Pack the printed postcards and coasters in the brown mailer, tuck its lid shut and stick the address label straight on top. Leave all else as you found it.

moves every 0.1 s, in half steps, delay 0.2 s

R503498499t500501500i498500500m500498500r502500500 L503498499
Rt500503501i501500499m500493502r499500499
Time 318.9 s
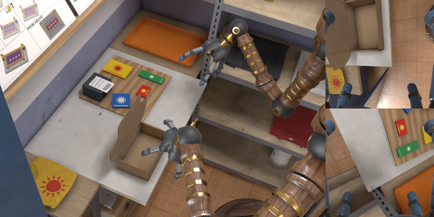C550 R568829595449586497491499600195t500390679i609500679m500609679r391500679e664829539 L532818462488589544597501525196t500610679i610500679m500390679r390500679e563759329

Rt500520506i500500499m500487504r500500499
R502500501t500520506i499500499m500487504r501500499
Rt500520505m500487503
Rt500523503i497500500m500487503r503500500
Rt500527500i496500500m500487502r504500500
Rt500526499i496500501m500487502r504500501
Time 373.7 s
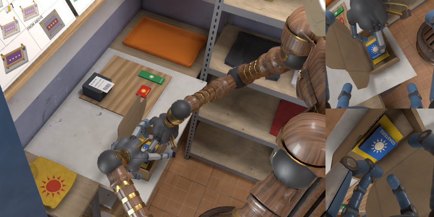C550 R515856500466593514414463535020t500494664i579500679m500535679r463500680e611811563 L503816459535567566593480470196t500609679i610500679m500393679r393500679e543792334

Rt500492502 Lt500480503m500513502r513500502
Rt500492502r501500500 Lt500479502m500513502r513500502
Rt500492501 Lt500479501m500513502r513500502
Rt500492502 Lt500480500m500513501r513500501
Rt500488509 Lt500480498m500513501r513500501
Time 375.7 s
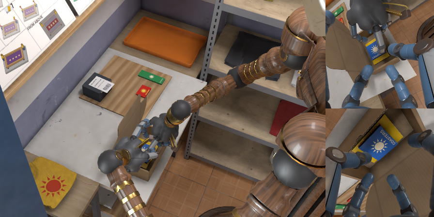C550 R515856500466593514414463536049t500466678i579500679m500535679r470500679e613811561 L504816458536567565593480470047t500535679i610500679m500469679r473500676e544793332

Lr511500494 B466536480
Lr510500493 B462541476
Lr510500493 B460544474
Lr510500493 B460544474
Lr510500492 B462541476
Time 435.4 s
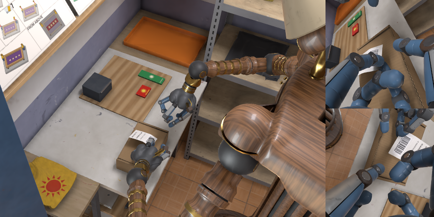C550 R534846516467587462425500566015t500500679i534500632m500534633r466500633e653804581 L514858494520544587598494481002t500547679i502501674m500526614r487494680e514797334

L502504501494494483500
L502502501496496486500
L503500499498498492500
hold
hold
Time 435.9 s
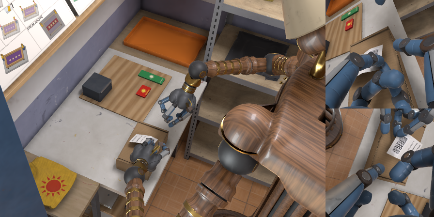C550 R534846516467587462425500566015t500500679i534500632m500534633r466500633e653804581 L514859494524546586596476486002t500547679i502501674m500526614r487494680e513797335

R487504502 L502504501
R468508503 L503510502500502500500
R442516504 L502520504
R421524505 L499526502500502500500
R410526504e416494493 L500522500
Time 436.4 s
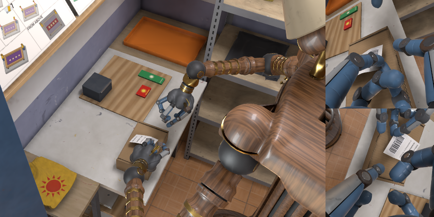C550 R531847516467587462425500566015t500500679i534500632m500534633r466500633e649804581 L515861494525546585596474486002t500547679i502501674m500526614r487494680e513798336

R409528501e415490491 L501514498
R419528493501500503500 L503508499
R434528483
R448526475501500503500
R456524472
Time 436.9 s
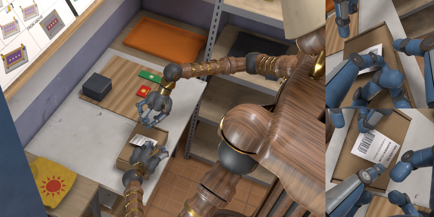C550 R505856516468587462424501565015t500500679i534500632m500535633r466500633e624803577 L514866495526546585595474485002t500547679i502501674m500526614r487494680e515801338

R470520476
R481512485
hold
hold
R504498500
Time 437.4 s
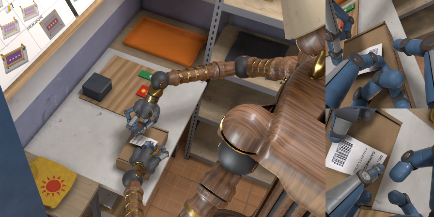C550 R495861511468587462424501565015t500500679i534500632m500535633r466500633e616804573 L514866495526546585595474485002t500547679i502501674m500526614r487494680e515801338

hold
hold
hold
R503498502
hold
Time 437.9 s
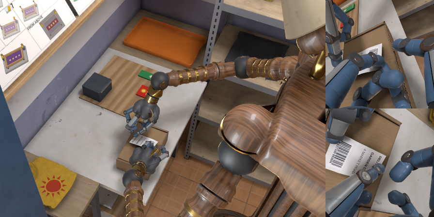C550 R495861511467587462424500565015t500500679i534500632m500535633r466500633e616804572 L514866495526546585595474485002t500547679i502501674m500526614r487494680e515801338

R503498502
hold
hold
R505508499e496496502
R506516497e498500499
R505522496
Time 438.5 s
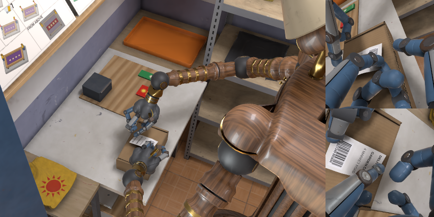C550 R495861511467587462424500565015t500500679i534500632m500535633r466500633e617804573 L514866495526546585595474485002t500547679i502501674m500526614r487494680e515801338

R506528494
R506524497
R505516499
R503512499
R503508499
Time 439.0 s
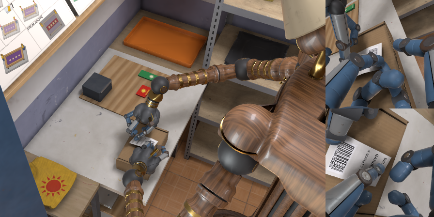C550 R496868510468587462424500565015t500500679i534500632m500535633r466500633e618807571 L514866495526546585595474485002t500547679i502501674m500526614r487494680e515801338

hold
hold
hold
L503498502
L505498503500498500500
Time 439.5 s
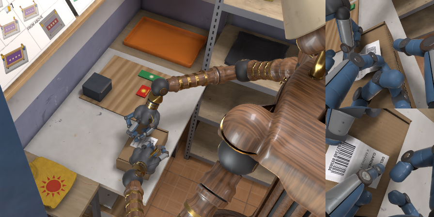C550 R496869510467587462424500565015t500500679i534500632m500535633r466500633e618807570 L514866495526546585595474485002t500547679i502501674m500526614r487494680e515801338

L505498503500494500500
L504498505500492500500
L505498503500494500500
L505498503500496500500
hold
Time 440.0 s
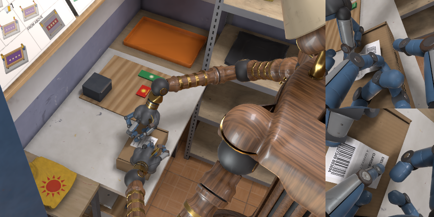C550 R496869510467587462424500565015t500500679i534500632m500535633r466500633e618807570 L514866496523546586596474488002t500547679i502501674m500526614r487494680e515801337

hold
hold
R502502501
R502506501
R504510500t500499500
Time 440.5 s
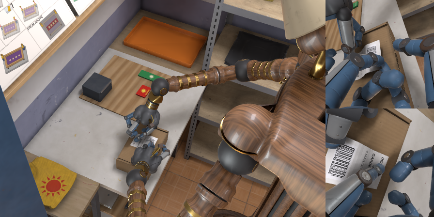C550 R496869510467587462424500565015t500500679i534500632m500535633r466500633e618807570 L515866496521546586596474490002t500547679i502501674m500526614r487494680e515801337

R504514500
R502516501
R501518503
Rt500496502
Rt500495503
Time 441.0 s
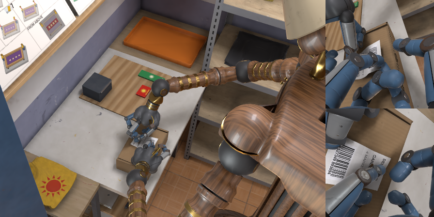C550 R496870509467586461424500565012t500503677i534500632m500535633r466500633e618808570 L515866496521546586596474490002t500547679i502501674m500526614r486493680e515801338

hold
hold
Rt500493504 Li505500501r502509498
Lr501509499
Rt500492504 Li505500501
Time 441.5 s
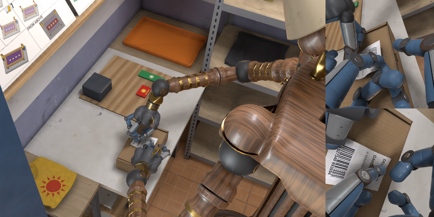C550 R496870509467586461424500565012t500503677i534500632m500535633r466500633e618808570 L515866496521546586596474490002t500547679i502501674m500526614r487493680e515801338

Rt500492505 Li505500501r502509498
Rt500492505 Li505500501r503509498
Rt500491505 Li505500501r503509498
Li505500501r504509498
Li505500501
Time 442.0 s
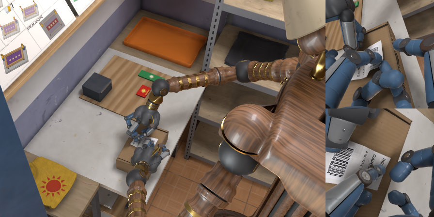C550 R496870510467586461424500565012t500502678i534500632m500535633r466500633e618808570 L514866496521546586596474490002t500547679i510501675m500526614r487498679e515801338

Li505500500r503508498
Rt500490505 Li505500501
Li505500501r500507500
Li505500500r499506501
Li505500500r498504502
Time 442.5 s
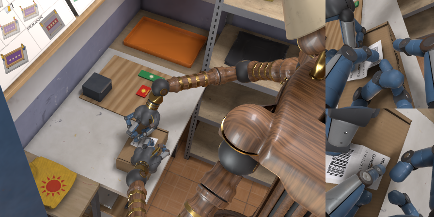C550 R496870510467586461424500565013t500502678i534500632m500535633r466500633e618808570 L514866496521546586596474490002t500547679i517501676m500526614r489501678e515801338

Li505500500r498502501
Li505500500r499497500
Li506499500r500495500
Rt500490504 L504500500i506499500r501496499
L508500498i507499501
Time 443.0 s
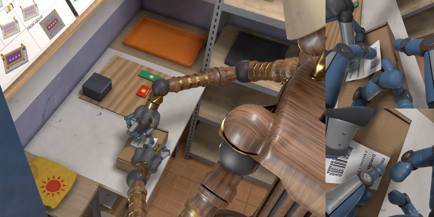C550 R496870510467586461424500565013t500502678i534500632m500535633r466500633e618808570 L515866496521546586596474490002t500547679i523501676m500526614r487504680e515801337

Rt500489504 L512498495i508500502
Rt500489505 L517498491i508500502
R503518502 L521498487i508500501e500490488
Rt500488506 L528498484i508500501e503488486
L526498483i506500501e509492484
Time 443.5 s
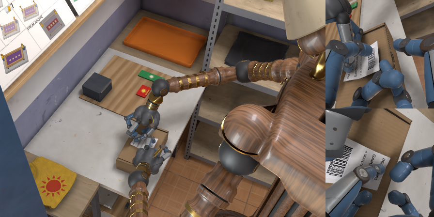C550 R496870510467586461424500565014t500501677i534500632m500535633r466500633e618808570 L517866494521546586596474490002t500547679i534500678m500526614r488500679e516800336

Rt500488507 L524496486e511496485
Rt500487507 L518498492
Rt500488507 Li501500500
Rt500490505
L502498501
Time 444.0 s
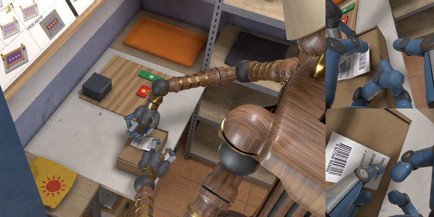C550 R496870510466586461424500565014t500500678i534500632m500535633r466500633e618808570 L523865490521546586596474490002t500547679i541500679m500526614r488500679e518798332

Rt500489505
R504514500 L500494496
R504502500t500490505 L498482487
R510490499e498490508 L493468473e483458477
R523478492t500491505 L482456455e469428466
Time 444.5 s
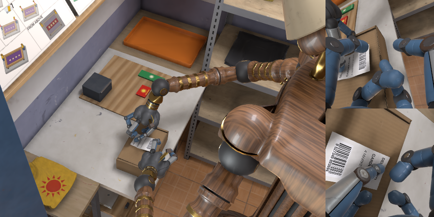C550 R496870510467586462424500565016t500499679i534500632m500535633r466500633e618808570 L522864489521546586596474490002t500547679i542500679m500526614r488500679e518797331

R538478490t500499501 L475450439e497432452
R553488489t500507497 L467452426e538454441
R548504488500498500500t500509496 L472460433e541466452
R528522495 L483474458e521474471
R509526501t500503498 L491488483
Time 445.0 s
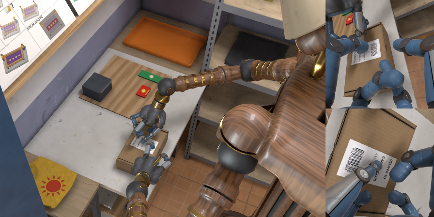C550 R505867507467586462424499565018t500497681i534500632m500535633r466500633e626809572 L514852472521546586596474490002t500547679i542500679m500526614r488500679e520780317

R502520501 L495498497
hold
R502502501
R504492500
R511478497
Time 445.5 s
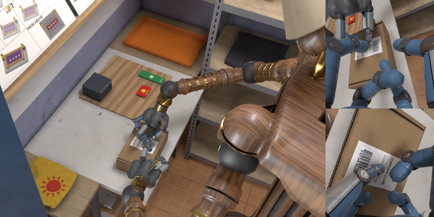C550 R506870507468586462423500564014t500500678i534500632m500535633r466500633e627810571 L513850470521546586596474490002t500547679i542500679m500526614r488500679e521779316

R526474492
R545484486
R546502485
R534520489e522508499
R519524495
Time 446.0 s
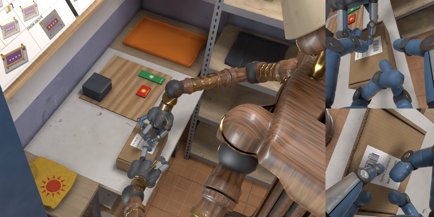C550 R514867505467586462424499565015t500500678i534500632m500535633r466500633e633812571 L513850470521546586596474490002t500547679i542500679m500526614r488500679e521779316

R505520499
R502512501
hold
R498498503
R490486506
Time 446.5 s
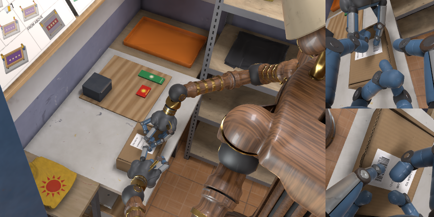C550 R516871504467586462424500564014t500501678i534500632m500535633r466500633e635812571 L513850470521546586596474490002t500547679i542500679m500526614r488500679e521779316

R472482512
R453486517
R441494522
R439498522e444478500
R451502518
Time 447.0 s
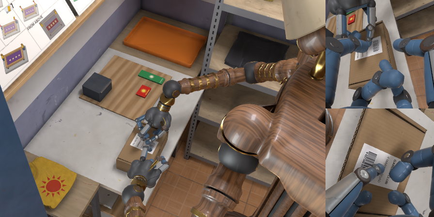C550 R505868508468587462423500564015t500500678i534500632m500535633r466500633e626810571 L513850470521546586596474490002t500547679i542500679m500526614r488500679e521779316

R470510513
R489514507
R499510502
hold
R501500503
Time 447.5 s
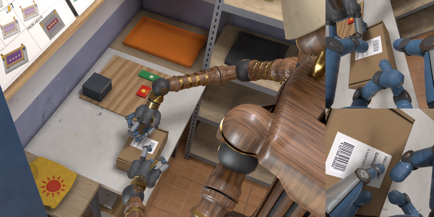C550 R497870510468586461423500564014t500500678i534500632m500535633r466500633e619807571 L513850470521546586596474490002t500547679i542500679m500526614r488500679e521779316

R501482503t500499501
R504456500
R508442498e495478518
R511446497e492478518
R508462498
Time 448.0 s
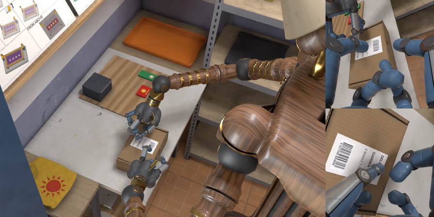C550 R497863511467587462424500565015t500500679i534500632m500535633r466500633e619805573 L513851470522546586596474490002t500547679i542500679m500526614r488500679e521779316

hold
hold
hold
hold
R511490504 L497488498t500495500m500464551r475500501
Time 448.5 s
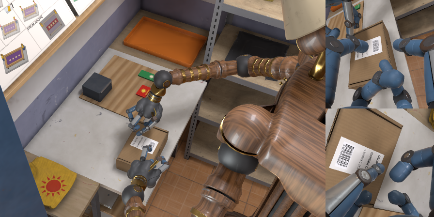C550 R498858510468587462424500564015t500500679i534500632m500535633r466500633e618803574 L513851470521546586596474490002t500547679i542500679m500526614r488500679e521779316

R525480509 L490476497t500501500i506500500m500437563r467500501
R538468517 L480458495t500507500i511500500m500432553r464500501
R550458522 L472444493t500514500i516500500m500447523r470500500
R557450526e542484527 L472444493t500517500i518500500m500460507r476500499
R559448527e542480527 L478454494t500517499i518500500m500469502r479500499
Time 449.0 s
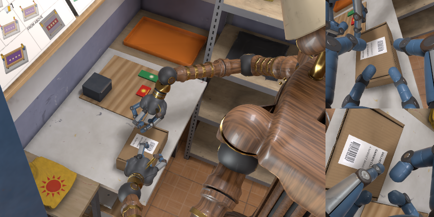C550 R504853513467587462424499565015t500500679i534500632m500535633r466500633e623803576 L509844469521546586596474490063t500550679i549500679m500467675r456500680e520776315

R557450526e542482524 L488472497
R553454524e538484522 L497488498t500506500m500490500
R540466518
R526476510
R513488505 L502500501
